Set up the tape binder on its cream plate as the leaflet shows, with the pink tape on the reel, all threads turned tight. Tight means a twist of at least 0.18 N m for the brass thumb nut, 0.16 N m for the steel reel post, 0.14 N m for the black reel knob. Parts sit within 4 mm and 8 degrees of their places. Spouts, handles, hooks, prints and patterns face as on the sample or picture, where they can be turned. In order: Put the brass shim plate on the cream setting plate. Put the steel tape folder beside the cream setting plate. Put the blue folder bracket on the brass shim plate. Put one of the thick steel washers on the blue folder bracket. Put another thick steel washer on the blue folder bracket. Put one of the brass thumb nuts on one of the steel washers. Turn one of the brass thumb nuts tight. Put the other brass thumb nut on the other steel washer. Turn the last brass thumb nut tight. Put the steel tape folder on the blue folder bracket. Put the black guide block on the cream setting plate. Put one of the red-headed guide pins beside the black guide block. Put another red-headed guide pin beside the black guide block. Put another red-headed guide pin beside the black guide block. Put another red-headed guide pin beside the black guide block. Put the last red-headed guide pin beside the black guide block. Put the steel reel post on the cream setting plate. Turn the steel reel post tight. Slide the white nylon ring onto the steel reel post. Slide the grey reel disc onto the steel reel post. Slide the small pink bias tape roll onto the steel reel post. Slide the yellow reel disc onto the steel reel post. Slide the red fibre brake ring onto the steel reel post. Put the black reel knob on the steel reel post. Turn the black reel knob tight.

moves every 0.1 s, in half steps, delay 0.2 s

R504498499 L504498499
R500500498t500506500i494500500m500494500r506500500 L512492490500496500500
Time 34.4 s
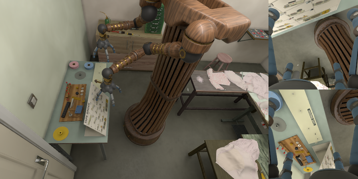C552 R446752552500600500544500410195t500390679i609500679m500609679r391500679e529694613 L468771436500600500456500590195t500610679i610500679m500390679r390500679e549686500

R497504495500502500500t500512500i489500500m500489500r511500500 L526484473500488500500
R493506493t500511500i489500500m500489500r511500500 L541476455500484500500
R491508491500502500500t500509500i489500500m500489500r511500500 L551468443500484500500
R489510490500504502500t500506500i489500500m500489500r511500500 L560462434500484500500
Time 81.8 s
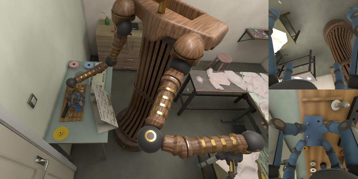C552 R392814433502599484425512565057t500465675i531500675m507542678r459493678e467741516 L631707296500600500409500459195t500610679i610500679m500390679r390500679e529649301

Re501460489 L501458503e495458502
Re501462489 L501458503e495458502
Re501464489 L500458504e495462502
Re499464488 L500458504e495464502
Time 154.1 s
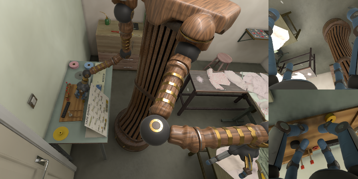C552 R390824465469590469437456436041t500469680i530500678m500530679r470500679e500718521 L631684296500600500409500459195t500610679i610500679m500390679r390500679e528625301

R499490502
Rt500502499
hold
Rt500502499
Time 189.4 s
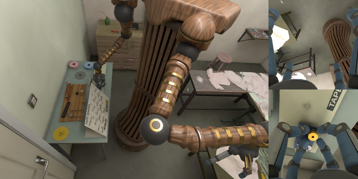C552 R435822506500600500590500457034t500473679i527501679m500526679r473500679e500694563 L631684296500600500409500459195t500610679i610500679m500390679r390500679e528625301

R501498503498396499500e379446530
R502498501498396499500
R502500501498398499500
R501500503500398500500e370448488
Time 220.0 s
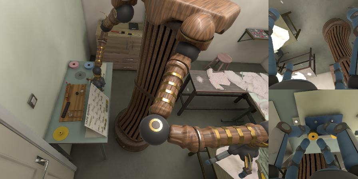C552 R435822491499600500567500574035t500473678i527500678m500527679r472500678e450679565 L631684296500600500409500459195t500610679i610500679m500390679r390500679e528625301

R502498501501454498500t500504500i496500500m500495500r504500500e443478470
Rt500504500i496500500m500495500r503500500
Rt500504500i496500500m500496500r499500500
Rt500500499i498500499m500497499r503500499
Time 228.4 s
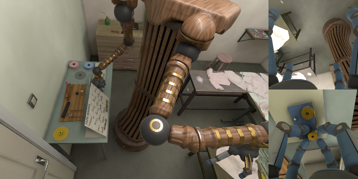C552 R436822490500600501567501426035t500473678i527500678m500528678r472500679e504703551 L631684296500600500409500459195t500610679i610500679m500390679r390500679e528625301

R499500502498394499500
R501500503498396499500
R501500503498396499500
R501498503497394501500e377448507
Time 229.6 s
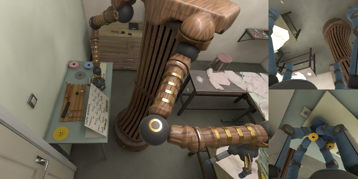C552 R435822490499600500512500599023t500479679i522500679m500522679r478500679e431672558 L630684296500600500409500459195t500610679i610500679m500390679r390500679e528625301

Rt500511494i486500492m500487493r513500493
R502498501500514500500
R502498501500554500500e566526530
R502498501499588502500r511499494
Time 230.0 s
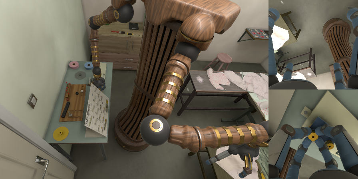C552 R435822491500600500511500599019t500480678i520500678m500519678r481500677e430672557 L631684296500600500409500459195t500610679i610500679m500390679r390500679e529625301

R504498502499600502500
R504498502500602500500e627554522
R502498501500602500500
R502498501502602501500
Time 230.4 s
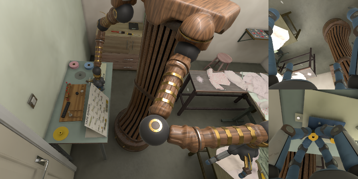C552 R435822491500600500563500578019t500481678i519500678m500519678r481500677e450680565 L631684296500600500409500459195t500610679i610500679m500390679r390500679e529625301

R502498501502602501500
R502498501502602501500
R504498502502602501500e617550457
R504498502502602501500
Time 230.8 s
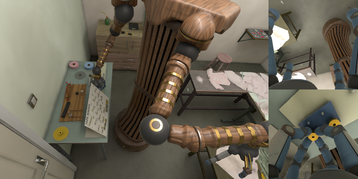C552 R435823491501600500599500510019t500481678i519500678m500519678r481500677e477691564 L631684296500600500409500459195t500610679i610500679m500390679r390500679e528625301

R504498502500602500500
R504498502500602500500
R504498502502602501500i488500494m500489494r512498494
R502498501502600501500
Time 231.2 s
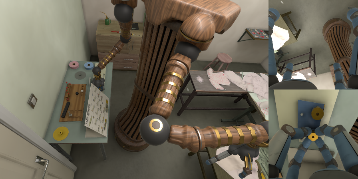C552 R435823491500600499577499436019t500481678i519500678m500519678r481500677e501701553 L631684296500600500409500459195t500610679i610500679m500390679r390500679e528625301

R502498501501600498500
R504498502501602498500
R504498502500602500500
R502498501500600500500t500506497i492500496m500493496r508499496
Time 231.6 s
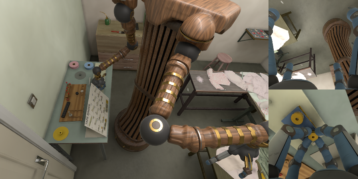C552 R435823491500600500509500400019t500481678i519500678m500519678r481500677e517708538 L631684296500600500409500459195t500610679i610500679m500390679r390500679e528625301

R504498502501602498500t500501499i498500499m500498499r502500499
R502498501501576498500t500499500i501500500m500501500r499500500
R502500501500498500500t500498500i502500500m500501500r499499500
R502500501500428500500t500498500i502500500m500501500r498499500
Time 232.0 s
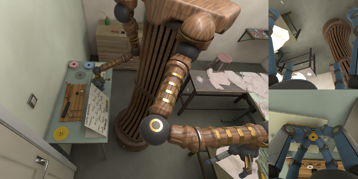C552 R435823491500600500443500417019t500481678i519500678m500520678r481500678e526712523 L631684296500600500409500459195t500610679i610500679m500390679r390500679e528625301

R501500503500400500500t500497500i503500500m500502500r498499500
R500500504500398500500t500495500i505500500m500505499r496501499
R499500502500400500500i505500500m501506500r495501500
R500500500500400500500t500497500m500504500
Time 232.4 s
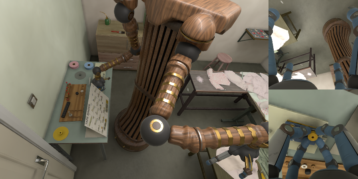C552 R436822490500600500455500411024t500478678i521500678m499522679r477499678e523711529 L631684296500600500409500459195t500610679i610500679m500390679r390500679e528625301

R500500500498400499500t500498500m500502501r498500501
R501500503498400499500i501500501
R502500505499400502500
R500498504499400502500
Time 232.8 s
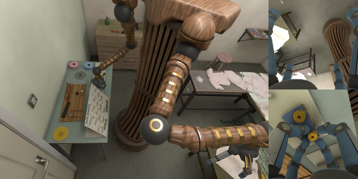C552 R435822490500600500540500408034t500473678i526500678m500527678r472500678e511706544 L631684296500600500409500459195t500610679i610500679m500390679r390500679e528625301

R499498502498400499500
R499500502498400499500
R501500503498400499500e399458540
R501500503498400499500t500503501i495500500m500496500r504500500
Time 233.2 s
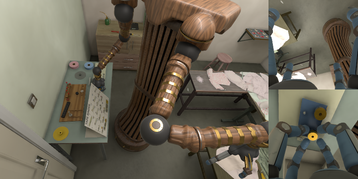C552 R436822490500600500593500463035t500473678i527500679m500527679r472500679e493698558 L631684296500600500409500459195t500610679i610500679m500390679r390500679e528625301

R502500501500400500500t500504501i494500500m500495500r505500500
R501498503500414500500t500505500r505500500
R501498503498452499500t500506500i494500500m500495500r505500500
Rt500505500m500495500r505500500
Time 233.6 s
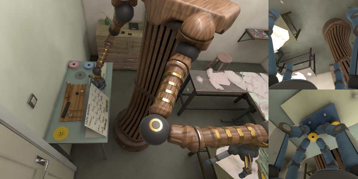C552 R435823490500600501592500540030t500475679i524500679m500525679r475500679e468688565 L631684296500600500409500459195t500610679i610500679m500390679r390500679e528625301

Rt500502499i495500498m500496499r504500499
Rt500504497i491500495m500493496r507500496
R502500501500514500500t500508495i486500492m500489493r511500493
R502500501500554500500t500509495i486501492m500489493r512500493e571532495
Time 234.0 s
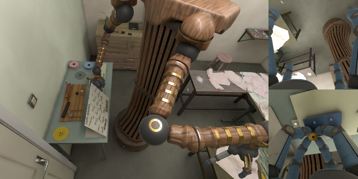C552 R435822491500600500581500558022t500479680i521500680m500521679r479500679e460684566 L631684296500600500409500459195t500610679i610500679m500390679r390500679e528625301

R502498501500592500500t500509495i486501492m500489494
R502496501500606500500i486501492r512500493
R502498501500606500500t500510494i484501491m500487493r514500492
R502498501502606501500t500511493i482501489m500485491r516499491
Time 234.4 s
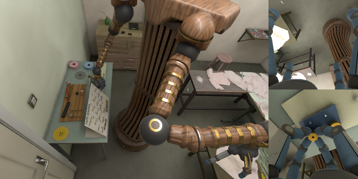C552 R435823491500600500597500524020t500480678i519500679m500519678r480500678e474690565 L630684296500600500409500459195t500610679i610500679m500390679r390500679e528625301

R502498501502598501500m499484491r516498491
R502498501502570501500t500512494i482503489r516497491e570530456
R502496501500546500500i482505490m497485492r516495491
R502496501500538500500
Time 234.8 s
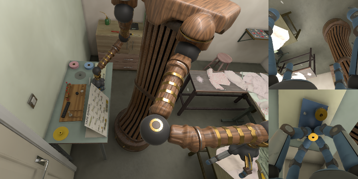C552 R435823490500600500589500455020t500480678i519498679m502519678r481502678e498700556 L631684296500600500409500459195t500610679i610500679m500390679r390500679e528625301

R502498501500536500500i482508490m494485492r516492491
R502498501500536500500i482509490r516490491
R502496501500536500500i482510490m492485492r516489491
R502498501500536500500
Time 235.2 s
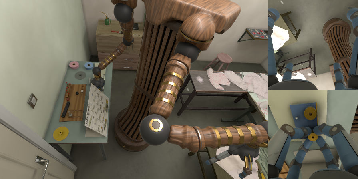C552 R435823491500600500564500423019t500481678i519496678m504519677r480505678e506703550 L631684296500600500409500459195t500610679i610500679m500390679r390500679e528625301

R502498501500538500500
R502498501500538500500i483509490m491486492
R502498501500536500500
R502498501500536500500i484510490r516490490
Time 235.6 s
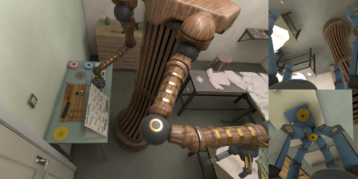C552 R435823491500600500544500410018t500481678i518497678m503518677r480502678e512706544 L631684296500600500409500459195t500610679i610500679m500390679r390500679e528625301

R502498501500538500500
R502498501500538500500i484511490m490486491
R502498501500534500500
Rm489486492r516489491
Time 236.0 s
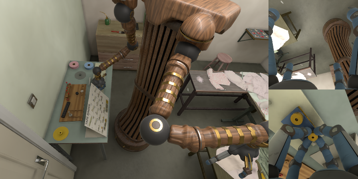C552 R435823491500600500514500401018t500481678i518497678m503518677r480502678e517708539 L631684296500600500409500459195t500610679i610500679m500390679r390500679e528625301

R501498503500506500500
Rt501511493i484512491r517489490
hold
hold
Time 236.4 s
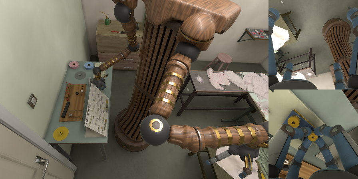C552 R435823491499600500500500400019t500481678i518498678m502519677r480501678e519709536 L631684296500600500409500459195t500610679i610500679m500390679r390500679e528625301

hold
R501496503
Rt501512494m489486492r517489490
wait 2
R501496503t501508496i490504494m496490495r511496494
R501494503t500502499i497502499m499498499r503498499
Rt500499500i501500500m500501500r499500500
R501494503t500498500i501500500r499499500
R501494503t500498499i502500499m499501499r498499499
R501494503t500498499i502500499m500502499r498499499
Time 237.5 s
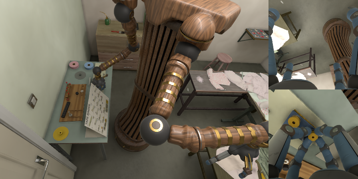C552 R435822491500600500500500400021t500480678i519499679m502520678r479502679e519708536 L631684296500600500409500459195t500610679i610500679m500390679r390500679e528625301

R501484503t500497499i504500499m500504499r496500499
R501474507t500497500i504500500r497500500
R501472525t500497501i505501501m499503501
R500478547m499503501r498499501
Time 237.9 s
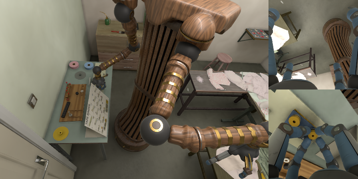C552 R436820491499600500499500400026t500477677i521499678m501522677r476501678e520708537 L631684296500600500409500459195t500610679i610500679m500390679r390500679e528625301

R497494561t500498501i503501501m499502502
R497510565
R500524547
R501530525
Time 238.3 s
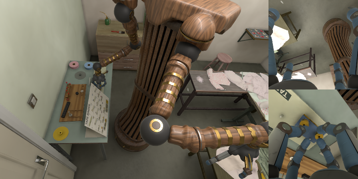C552 R435816499499600500499500400033t500474678i526500678m501526678r474501678e522705541 L631684296500600500409500459195t500610679i610500679m500390679r390500679e528625301

R499526511
R500516504
R499508502500500500500
hold
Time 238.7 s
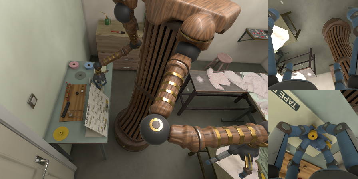C552 R435821506500600500499500400034t500473679i527500679m500527679r473500678e521705542 L631684296500600500409500459195t500610679i610500679m500390679r390500679e528625301

hold
hold
hold
hold
R500500500
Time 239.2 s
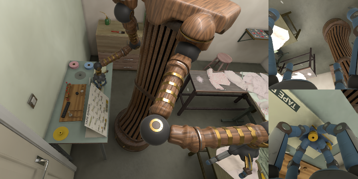C552 R435822506500600500499500400034t500473679i527500679m500527679r473500678e521705542 L631684296500600500409500459195t500610679i610500679m500390679r390500679e528625301

hold
hold
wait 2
R501500503500494500500
R499502502500460500500
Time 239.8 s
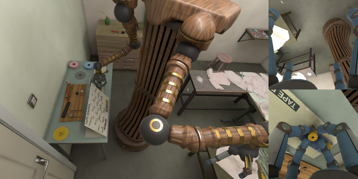C552 R435822506500600500499500400034t500473679i527500679m500527679r473500678e521705541 L631684296500600500409500459195t500610679i610500679m500390679r390500679e528625301

R499502502500424500500
R500500504500408500500m500501500e443468568
R500500504498406499500
R501500503498406499500
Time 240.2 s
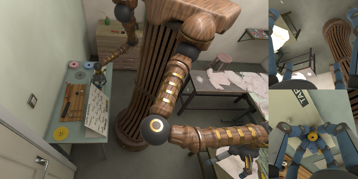C552 R435823505500600501537501407034t500473679i527500679m500527679r473500678e516702548 L631684296500600500409500459195t500610679i610500679m500390679r390500679e528625301

R501500503500406500500
R502498501500408500500
R502498501498408499500
R499500502498408499500e401454539
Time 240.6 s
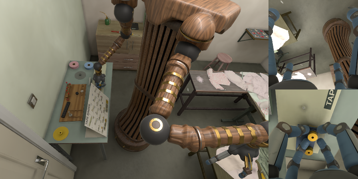C552 R435823506500600501586500448035t500473679i527500679m500528679r473500678e499694563 L631684296500600500409500459195t500610679i610500679m500390679r390500679e528625301

R499500502498414499500
R502498501498446499500
hold
hold
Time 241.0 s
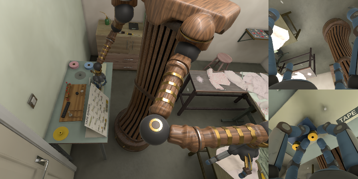C552 R435823506500600501598500521035t500474678i527500679m500528679r473500678e477684571 L631684296500600500409500459195t500610679i610500679m500390679r390500679e528625301

Rt500502500i498500500m500497499r502500500
Rt500504500i495500500m500494499r504500500
Rm500495500
Rt500504500i495500500m500496500r504500500
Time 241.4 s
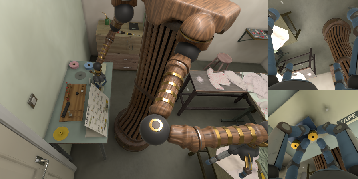C552 R435823506500600500597500523033t500474678i526500679m500527679r474500678e474682572 L631684296500600500409500459195t500610679i610500679m500390679r390500679e528625301

Rt500504500i495500500m500496500r504500500
R501500503t500504500i495500500m500495500r504500500
Rt500499500i497500500m500495500r504500500
Ri500500499m500498500r499500500
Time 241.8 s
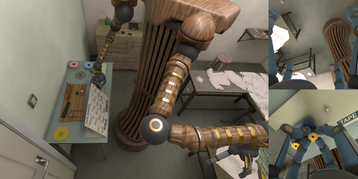C552 R435823506500600500597500523023t500479679i521500679m500521679r478500679e474682572 L631684296500600500409500459195t500610679i610500679m500390679r390500679e528625301

Rt500507496i489500494m500491495r509500495
Rt500515492i480500488m500482489r518500489
Rt500520489i473500483m500475483r526500484
Rt500518490i474500484m500476484
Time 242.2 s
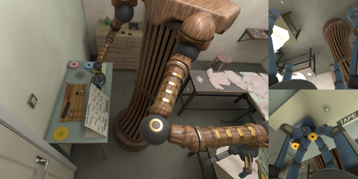C552 R435823506500600500597500523021t500478679i520500679m500519679r479500679e474682572 L631684296500600500409500459195t500610679i610500679m500390679r390500679e528625301

hold
Ri475501485m499477485r524499486
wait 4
R502496501
hold
hold
R504496502500516500500
R504496502500532500500
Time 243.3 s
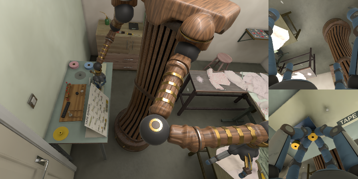C552 R435823506500600500597500523018t500480678i518500678m500518678r481500678e474682572 L631684296500600500409500459195t500610679i610500679m500390679r390500679e528625301

R502496501500536500500
R504496502500536500500t500518490i474503484m497477486
R504498502500538500500i474505484m495477486r523496486e549522486
R504498502500538500500
